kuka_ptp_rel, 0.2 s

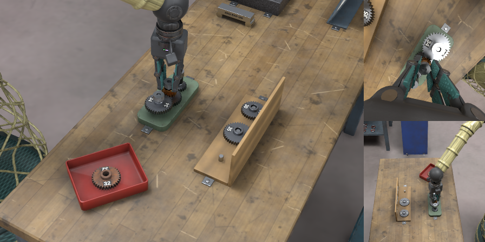R joints 139 -5 36 89 -24 -57 118, 738 132 88, 0 0 -100, -96 -30 0, 24. Torso joints 518. Base. Camera 1270 -795 1042, -33 61 -72, 87 49 2

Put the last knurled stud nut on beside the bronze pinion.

PTP_REL {A1 0.98, A2 -1.53, A3 -2.00, A4 -0.10, A5 3.14, A6 0.69, A7 6.86}
GRIP(0.4)
